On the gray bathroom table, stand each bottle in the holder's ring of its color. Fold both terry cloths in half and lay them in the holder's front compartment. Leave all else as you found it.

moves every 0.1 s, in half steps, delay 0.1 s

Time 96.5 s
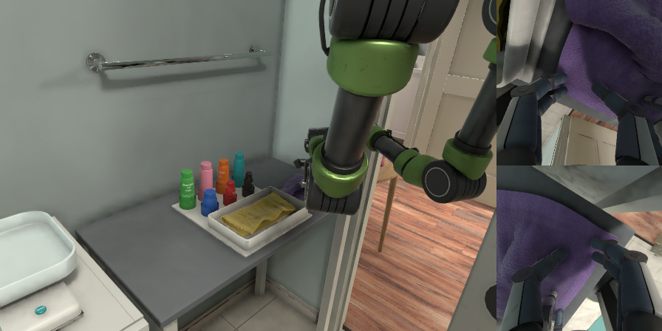C524 R581639525507599509598494482034t500473646i512524647m488526647e624585435 L561639501499600497534503594034t500527646i512475647m488476647e545576400

Ri500495500m500494500 L501502498t500494500i500506500m500506500
R499502494t500501500i500495500m500493499 L501502498t500494500i500506500m500506500
Ri500495500m500492499 Lt500499499i500507499m500506499
Ri500495500 L503504500i500507499m500507499
Ri500495500m500493499 Li500507499
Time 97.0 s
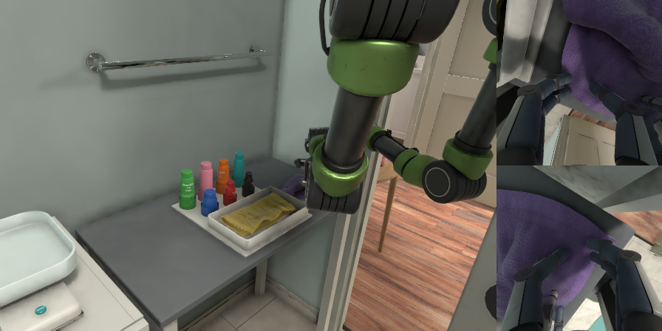C524 R581639525508599509598494481026t500475646i512517647m488521647e624585435 L562639501499600497534503594024t500524645i512483647m488484647e545575401

R497502493i500495500m500493499 L503502500m500505500
Ri500495500 Li500506500m500505500
R497502493i500495500m500494500 L504500501t500501501i500506500m500505500
Ri500495500m500494500 Li500506500m500506500
Ri500495500m500493499 L504502501i500502499m500507499
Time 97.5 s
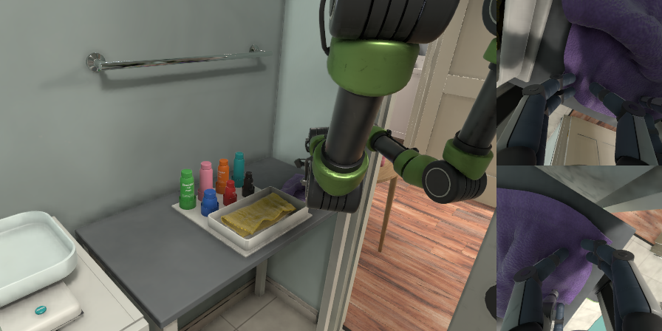C524 R581639524508599509598494481021t500476646i512510647m488517648e624585435 L562639501498600497534504594019t500523645i512487648m488488647e545575401

Ri500494500m500497499 Lm500507499
Ri500494500 Lm500507499
Ri500494500 Lm500506499
Rt500503499i500498499m500495498 Lm500506499
Rt500508497i500496497m500491497 Lt500497500i500503499m500503499
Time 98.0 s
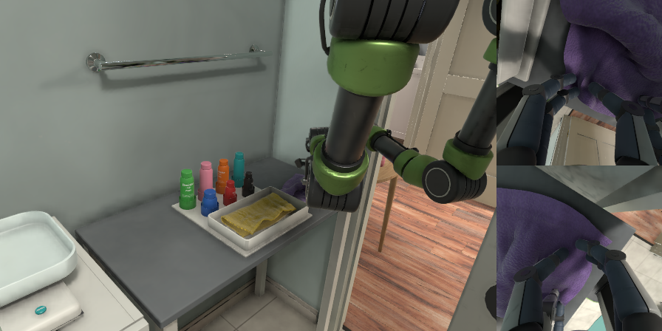C524 R581639524508599509598494481017t500476646i512503647m488517647e624585435 L562639502498600497534504594015t500523645i512487647m488495647e545575402

Rt500512496i500494496m500489496 Lt500493498i500507498m500505497
Rm500490497 Lt500489497i500510497m500508496
Lt500490496m500508496
Rt500505499i500497499m500495499 Lt500492498i500506498
Ri500497499m500496499 Lt500493498m500506498
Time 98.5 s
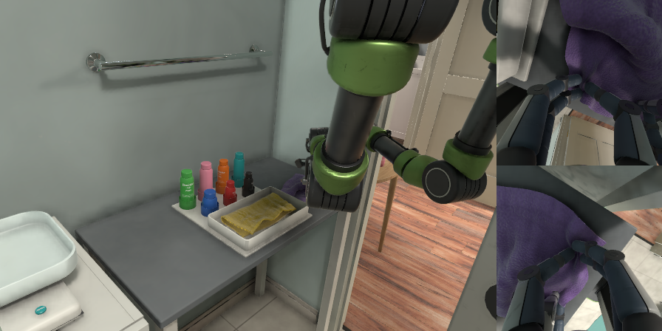C524 R581639524508599509598494482000t500485642i512498644m488507644e624585435 L562639502499600497535503594002t500516643i512496644m488499645e545575402

Ri500497499m500496499
Rt500503499i500496499m500496499 Li500502499m500507498
Rt500504499m500496499 Lt500493498i500503499m500507497
R498498499m500496499 L500498497
R496486499i500496498 L498486499m500507497
R494470501t500504499m500496499 L494470501
R491444506i500495498m500496499 L491446506
R490428507 L487428508t500493497m500508497
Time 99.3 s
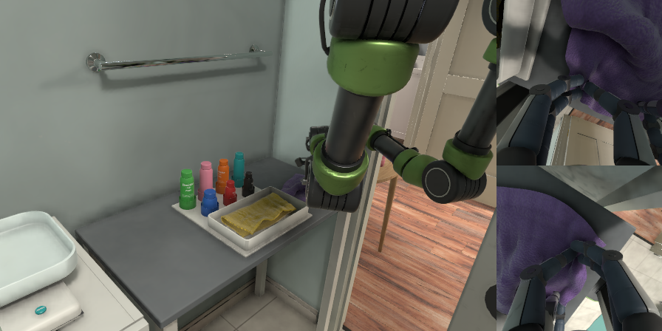C524 R580637524508599509598494482000t500488642i512497644m488503644e624585435 L562638502499600497535504594000t500516644i512498644m488499646e545575402

R491440506t500504499m500498499 L491440506
R494468501t500499503i500504502m500501503 L494466501
R498490499
Rt500500502i500507501m500503502 L498496499
Rt500503501i500505501
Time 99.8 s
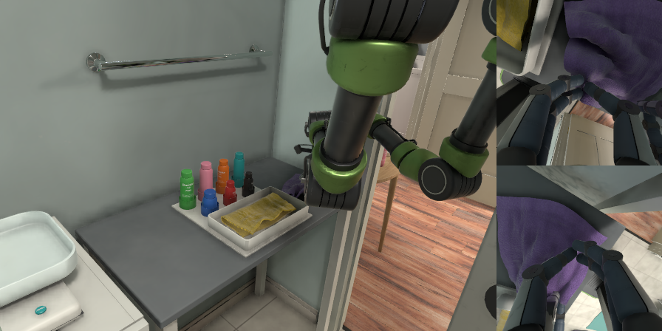C524 R579628525508599509598494482000t500488645i512499646m488502646e623584437 L560628503499600497535503594000t500516644i512498644m488500646e545574402

Rt500504500m500501500
Rt500505500
Rt500502499i500499499
R500498497t500502499m500499500
R499498494499496502500t500495500i500505500m500505500 L497502493
